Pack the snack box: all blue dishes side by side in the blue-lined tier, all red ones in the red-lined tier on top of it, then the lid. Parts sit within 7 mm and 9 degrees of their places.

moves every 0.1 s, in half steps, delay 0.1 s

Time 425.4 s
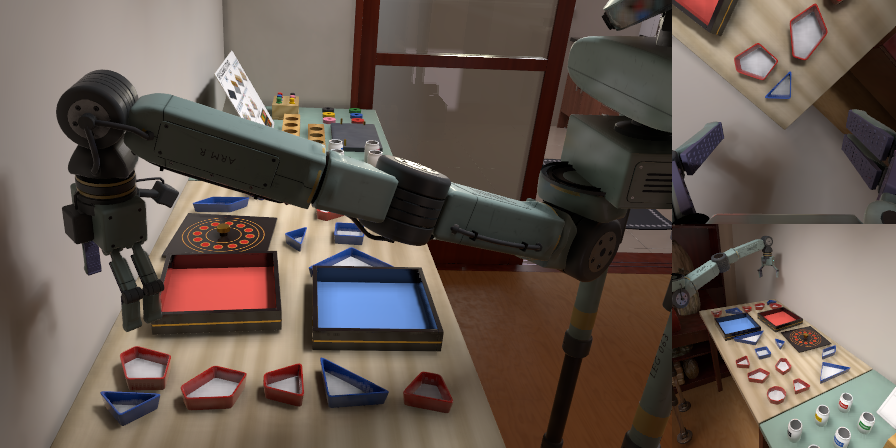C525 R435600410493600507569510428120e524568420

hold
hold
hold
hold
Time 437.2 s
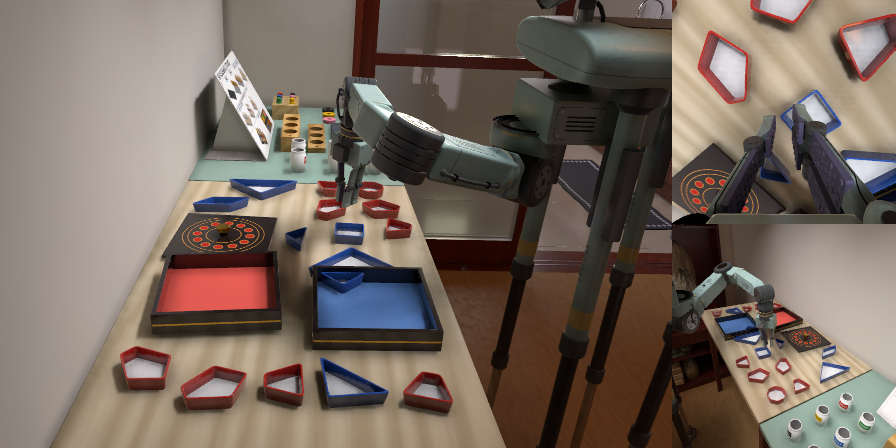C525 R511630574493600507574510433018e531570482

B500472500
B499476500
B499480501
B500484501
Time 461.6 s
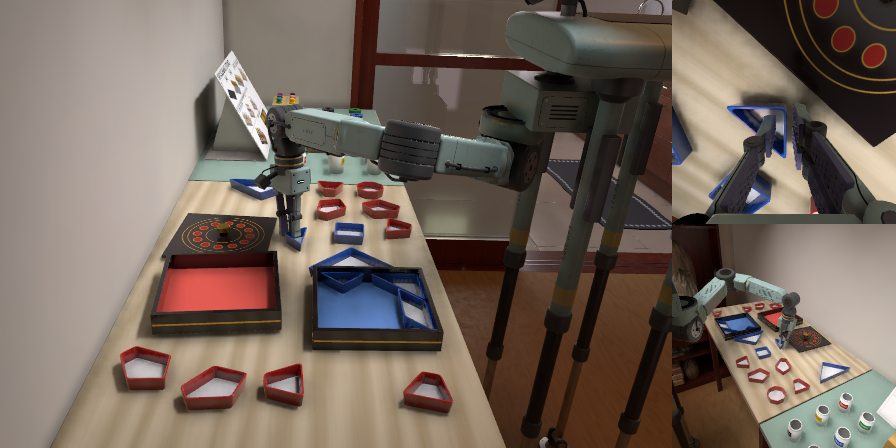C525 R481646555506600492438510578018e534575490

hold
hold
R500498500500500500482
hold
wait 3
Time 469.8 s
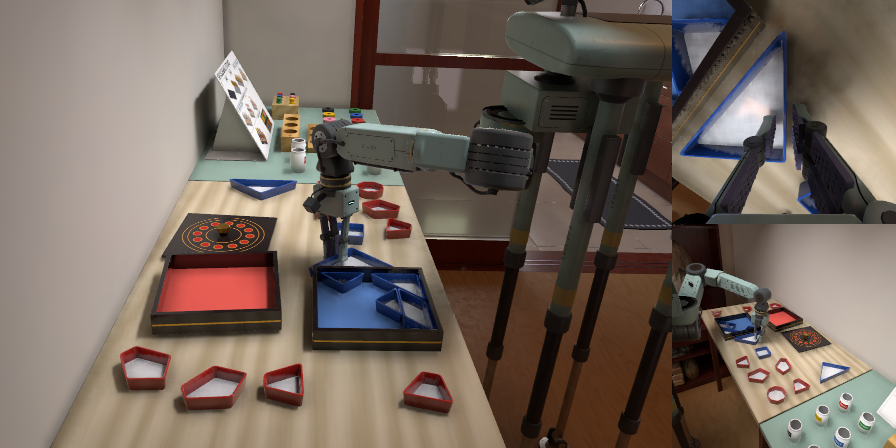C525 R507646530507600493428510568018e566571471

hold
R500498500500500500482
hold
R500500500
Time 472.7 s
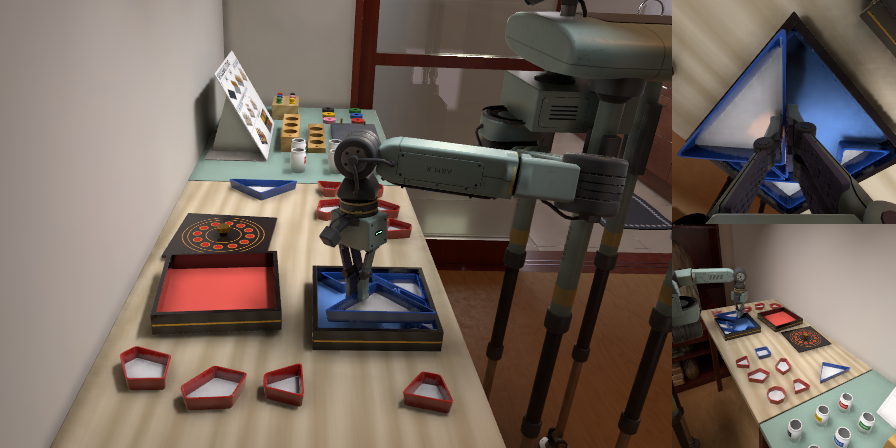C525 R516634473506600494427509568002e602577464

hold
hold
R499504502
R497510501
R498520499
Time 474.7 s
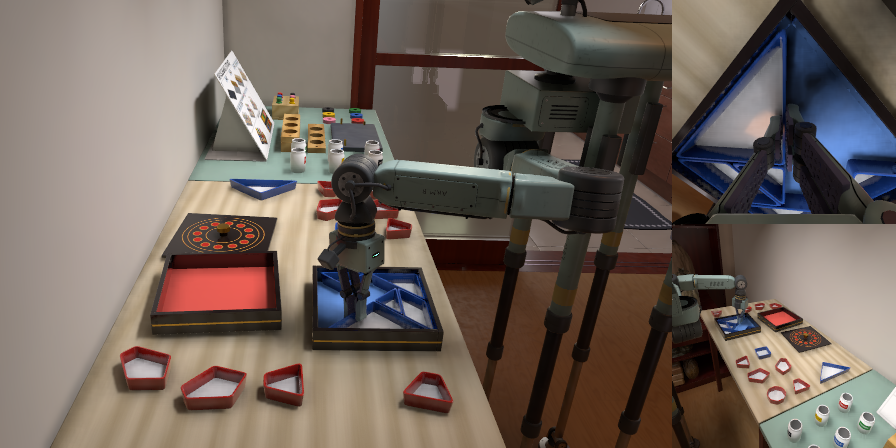C525 R516644473507600494427509568005e601583463

hold
hold
R500498500
R500482500
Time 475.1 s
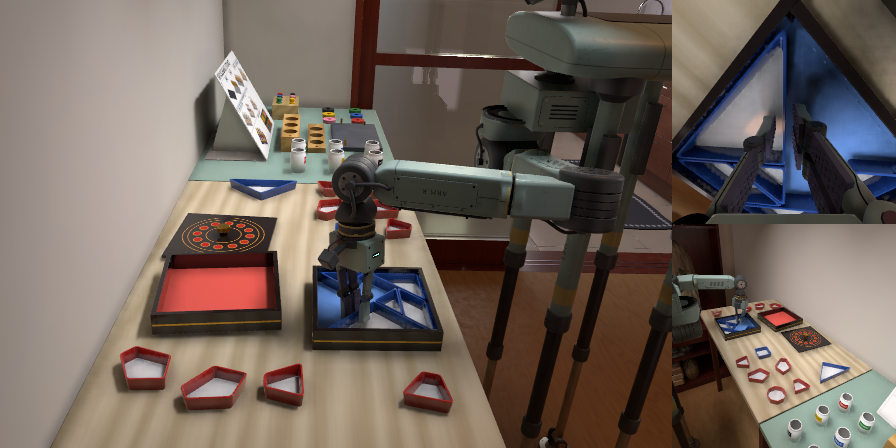C525 R516644473507600494427509568018e601583463

R500460500
R499432502
R494416513500502500500
R481430549500510500500
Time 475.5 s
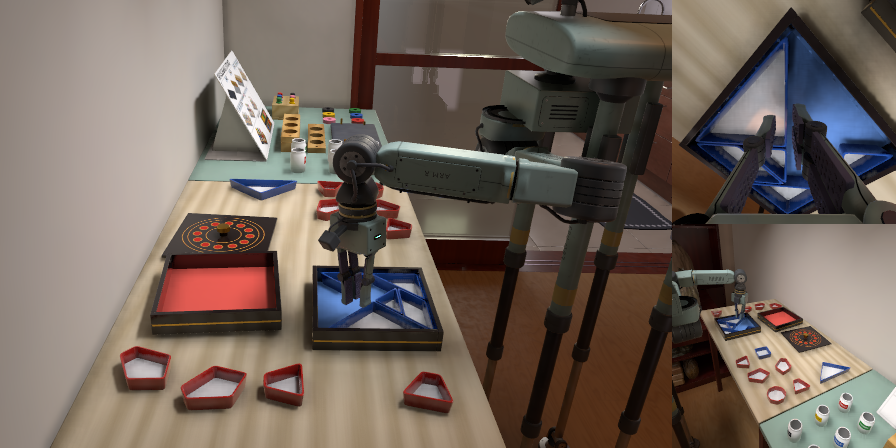C525 R515631474506600493428509568018e601576464

R469462585500522500500
R462486604500538500500
R461496606501552498500
R463500602501562498500
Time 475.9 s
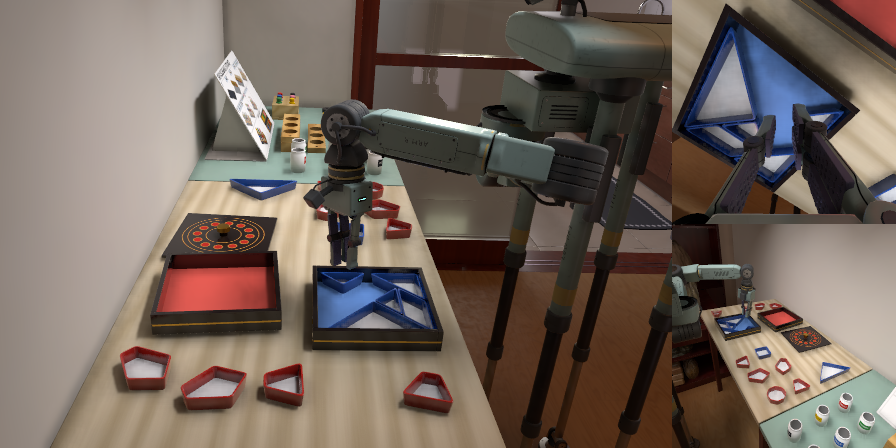C525 R508626495505600492448510585018e589572466

R466502597500564500500
R468502591502564501500
R465500592502566501500e428512512
R465500592500566500500e424514515
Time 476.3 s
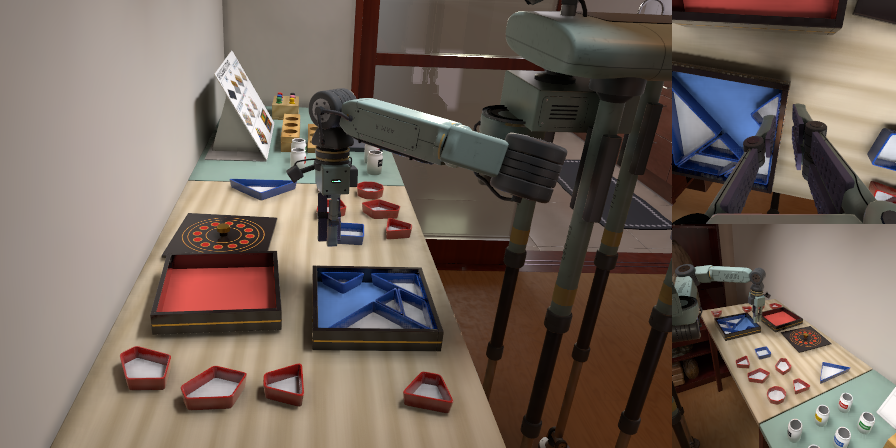C525 R502626513501600490488510599018e577572467

R465500592500566500500
R465500592502564501500
R467500593502566501500
R468500591502564501500
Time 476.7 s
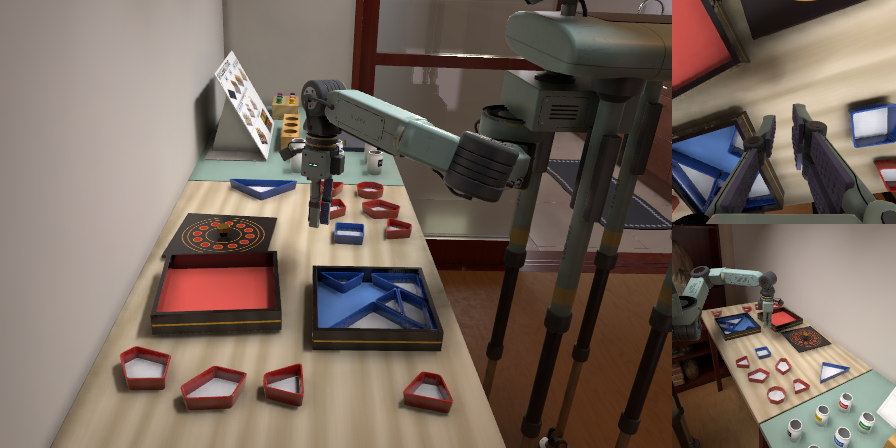C525 R494626535496600491542510590018e556575474

R465500592500564500500
R465500592500564500500
R467500593502566501500
R467500593502566501500
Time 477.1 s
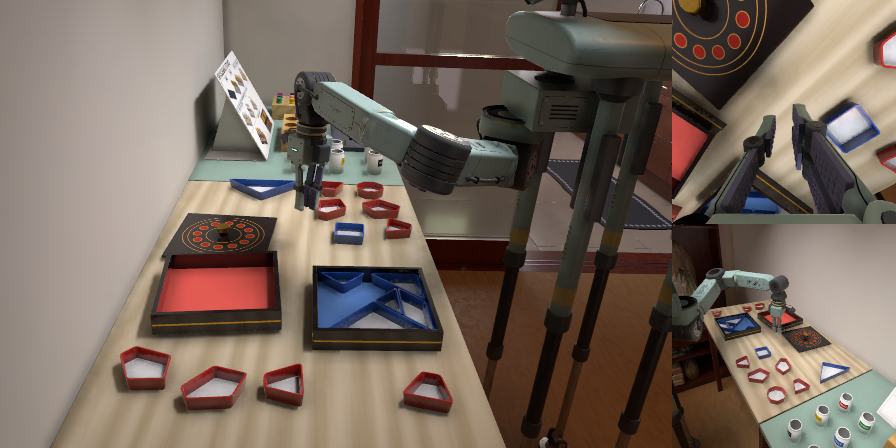C525 R487626556493600494580509560018e540576484

R465500592502566501500
R466500595502566501500
R466500595499566502500
R466500595499566502500
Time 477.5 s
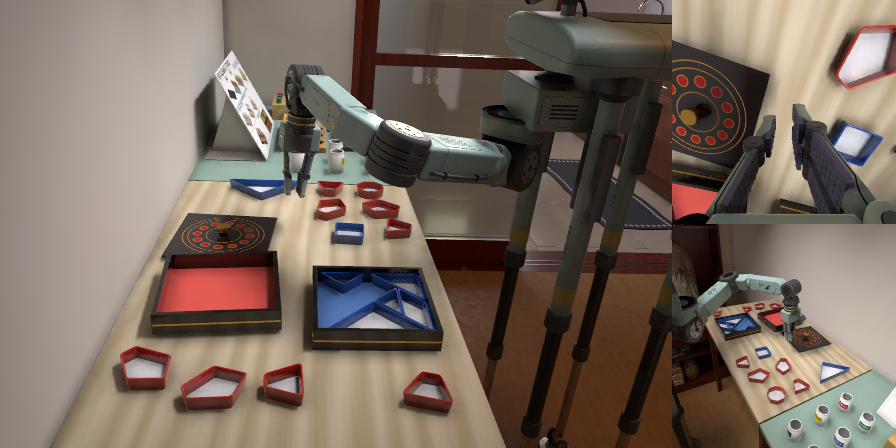C525 R481626573491600498597509521018e530577494

R468502591502564501500
R467504593502566501500
R465506592502566501500
R466510595502564501500
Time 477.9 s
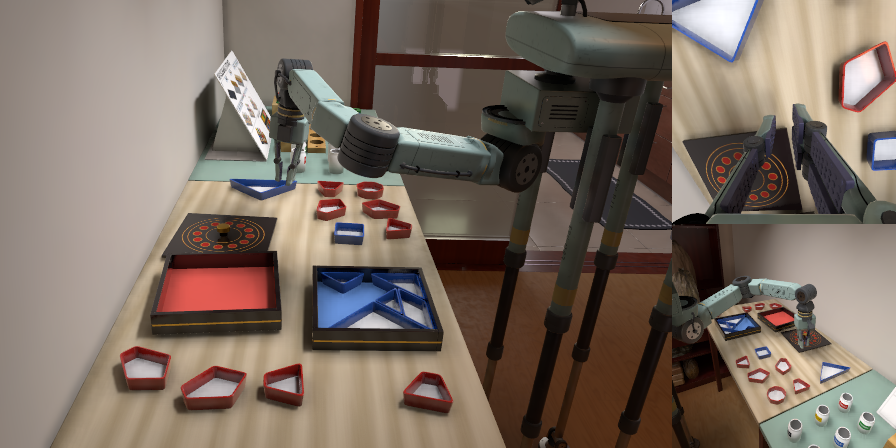C525 R473626596492600503594509467018e516580514

R466518597501562503500
R468534591501550503500
R471546581501536503500
R481548551502520501500
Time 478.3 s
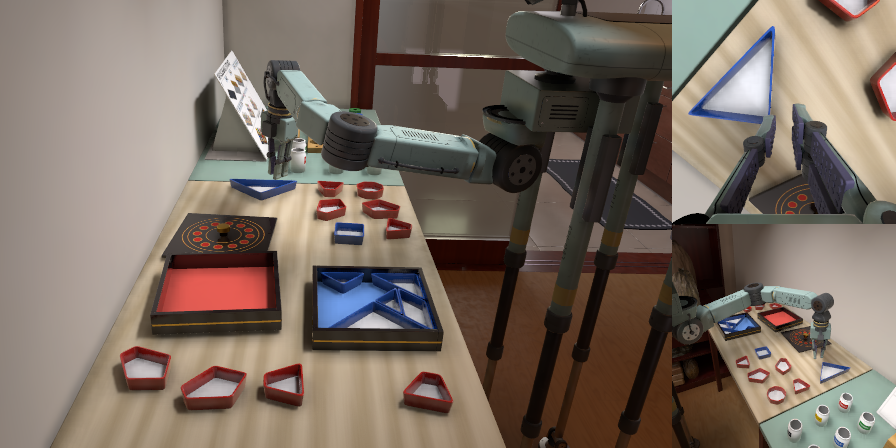C525 R466633616493600506575509434018e509585531

R491542524e491532518
R497524507
R497508501499500502500
hold
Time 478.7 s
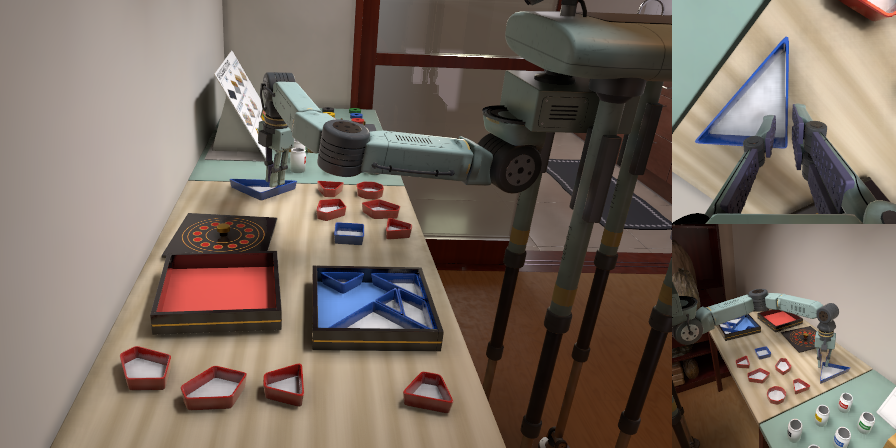C525 R465639619493600506572509432018e508589534

R501500498
hold
R501508498502500501500
R502518501
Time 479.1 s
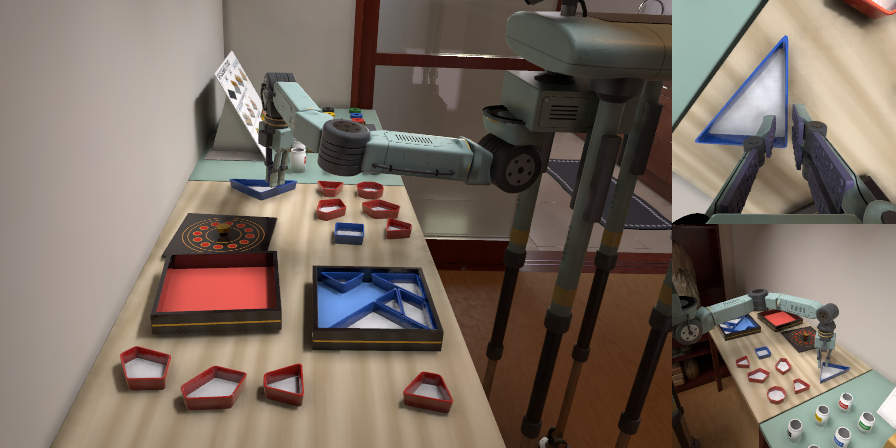C525 R465639619493600507572510431018e508589534

R500526500
R500526500
R500524500
R500520500
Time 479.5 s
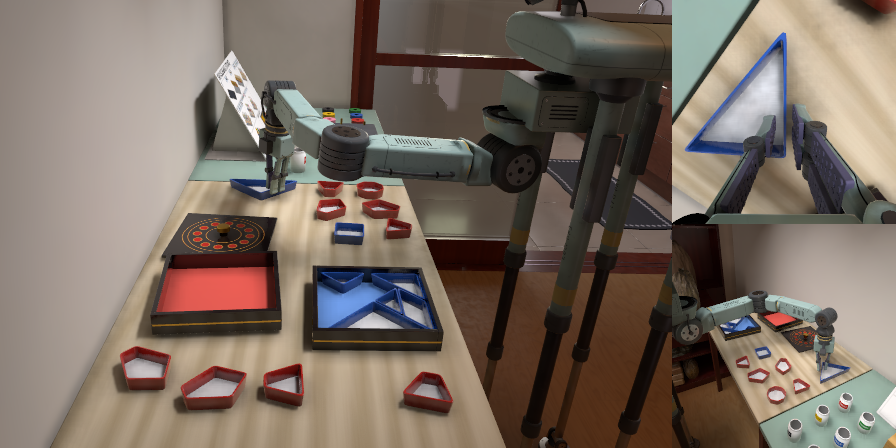C525 R465644619493599507572510431018e508591533

R500512500
hold
hold
R500500500500500500482
hold
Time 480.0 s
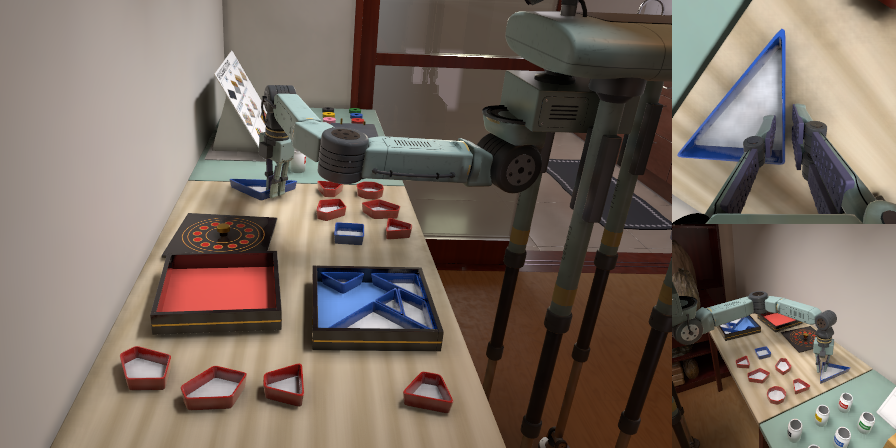C525 R465646619493599507572510432018e508593533

hold
hold
hold
hold
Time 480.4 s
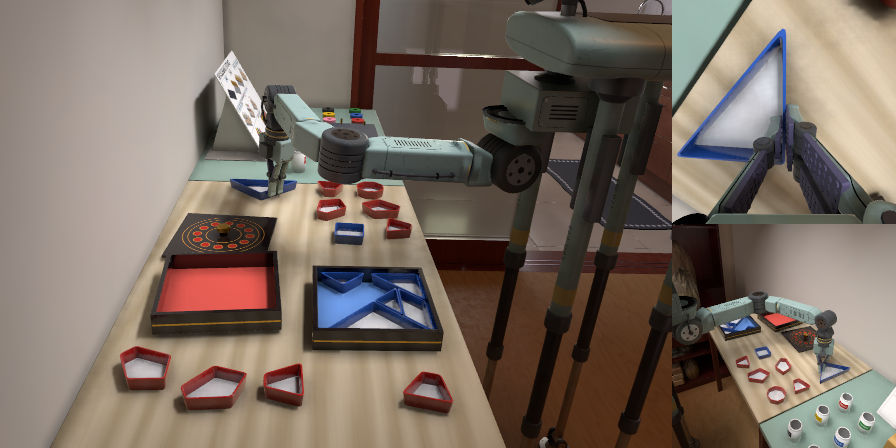C525 R465646619493599507572510432003e508593533

hold
hold
hold
hold
R501482498
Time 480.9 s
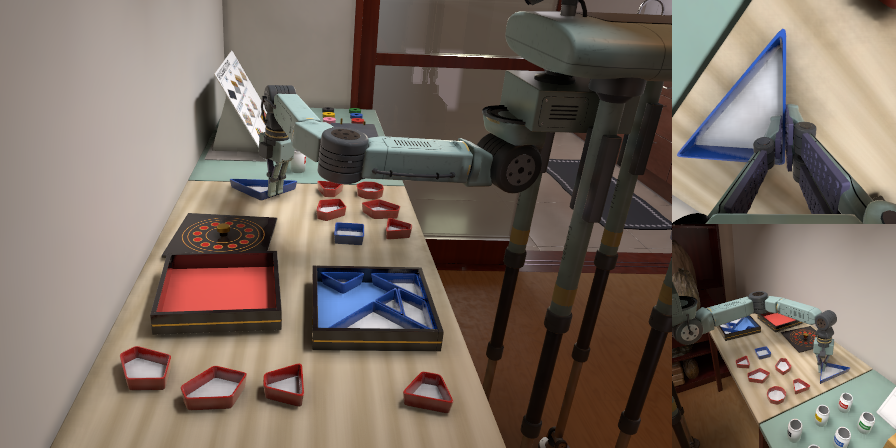C525 R465646619493599507572510432002e508593533

R503462493500498500500
R513442468500494500500
R523434442500488500500
R533444416503478499500
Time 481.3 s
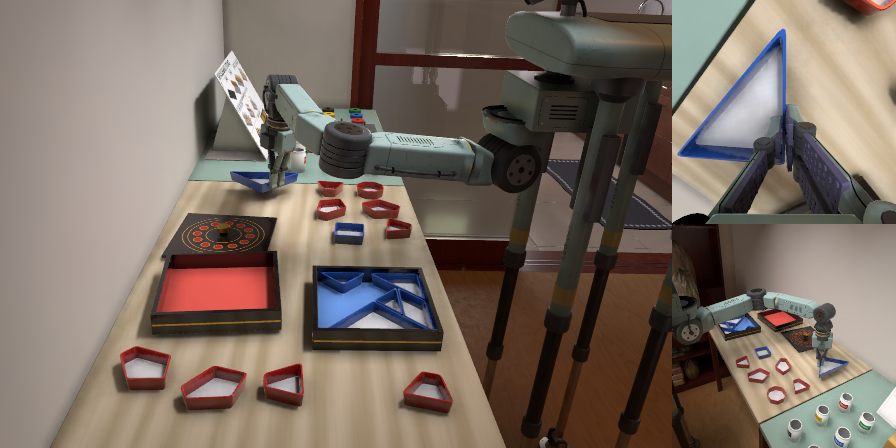C525 R467637615492599507574510434002e508589531

R539462399501468498500
R542478392501460498500
R542486392498458499500
R545494386498456499500
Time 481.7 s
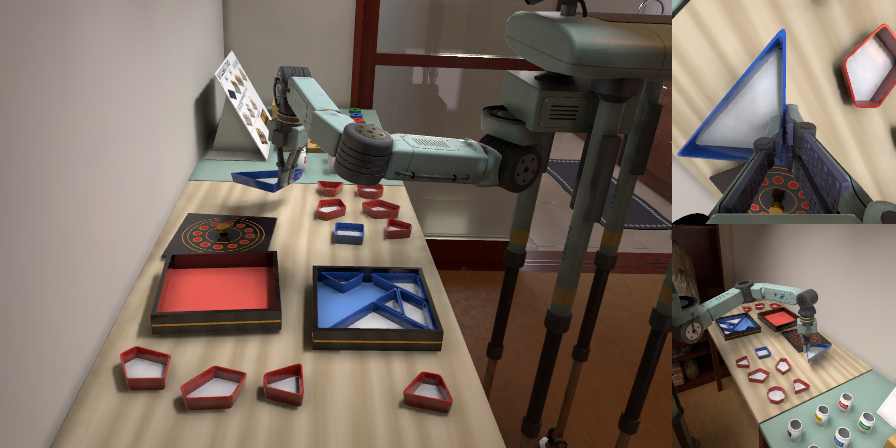C525 R476630590490599505590511458002e519583506

R545498386499454497500
R543500390501456498500e568508417
R544500388501456498500
R545500391501456498500
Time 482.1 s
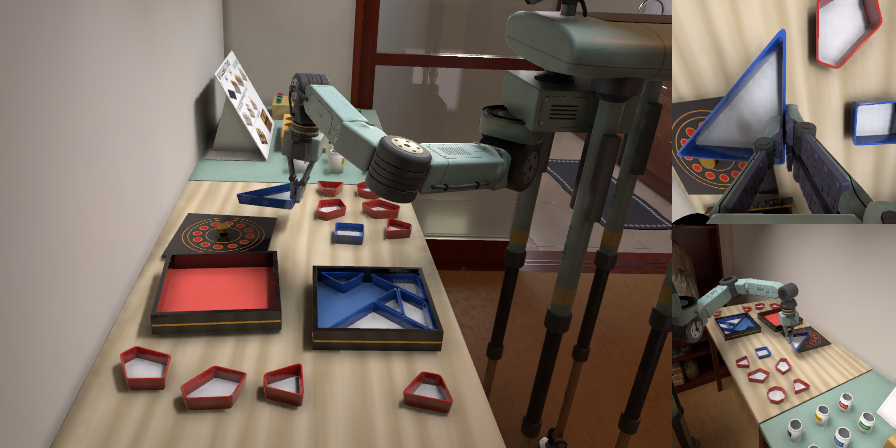C525 R485630566490599502599511489002e535584487

R544500388498454499500
R543500390498456499500
R542498392498458499500
R543500390500456500500
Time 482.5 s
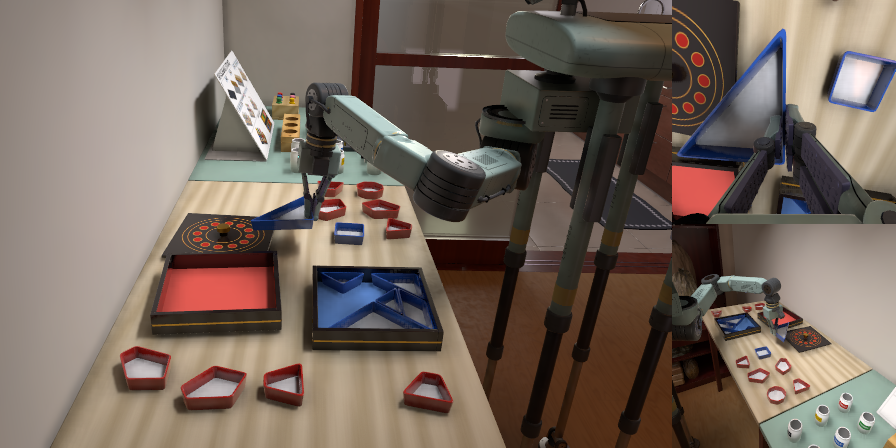C525 R494630542490599498597510522002e555584472

R543500390501456498500
R544500388501456498500
R544498388498456499500
R545498391498458499500e605484483
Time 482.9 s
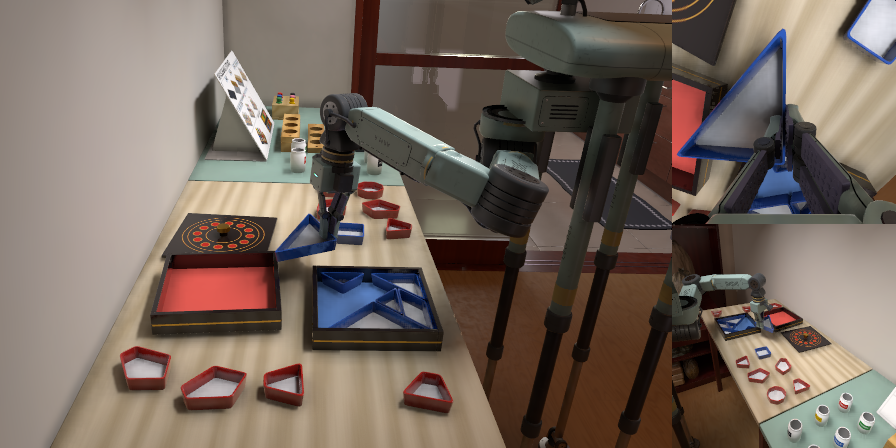C525 R502630521491600497587510549002e572586465

R544500393498460499500e605470492
R541504393498466499500
R537508407500476500500
R528516431500488500500
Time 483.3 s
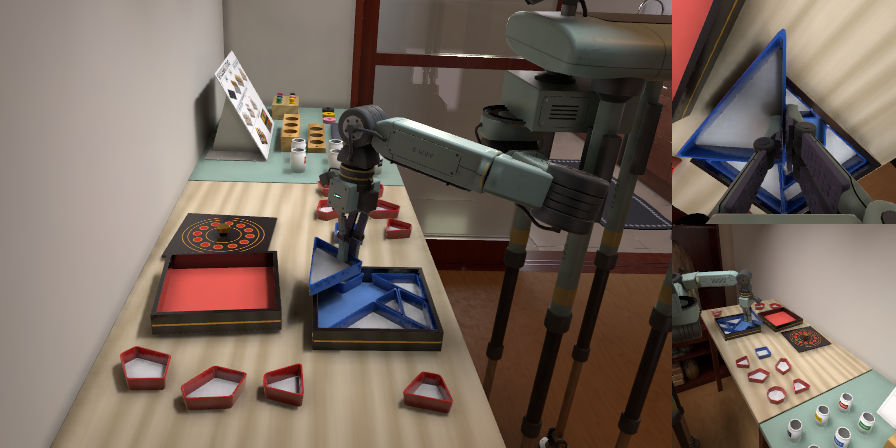C525 R512631496493600494569509571002e598584463

R515520458497496501500
R506514483
hold
R500500500500500500500
